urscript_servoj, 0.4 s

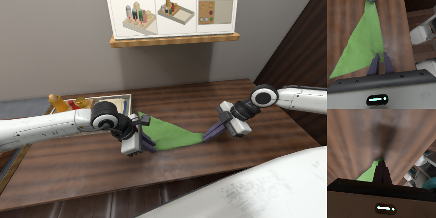R joints 81 92 -102 127 98 -55 127, 319 -284 829, 8 43 -90, -98 17 -1, 2. L joints 80 24 -98 109 -97 58 -16, 354 -49 824, -7 -41 -91, -99 17 0, 17. Torso joints 336. Base. Head -19 49. Camera 144 -25 1303, 62 -21 -75, -32 -95 0
servoj([1.4084, 1.6013, -1.7848, 2.2138, 1.7105, -0.9568, 2.2251]) # right
rq_move(251) # right
servoj([1.3884, 0.4266, -1.7049, 1.9090, -1.6853, 1.0135, -0.2713]) # left
rq_move(222) # left
set_torso([0.336])
set_base([0.000, 0.000, 0.0000])
set_head([-0.3285, 0.8498])

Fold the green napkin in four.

servoj([1.4085, 1.6005, -1.7846, 2.2134, 1.7106, -0.9576, 2.2261]) # right
rq_move(255) # right
servoj([1.3856, 0.4418, -1.7084, 1.9518, -1.7044, 1.0088, -0.2451]) # left
rq_move(182) # left
set_base([0.000, 0.000, 0.0005])
set_head([-0.3265, 0.8497])
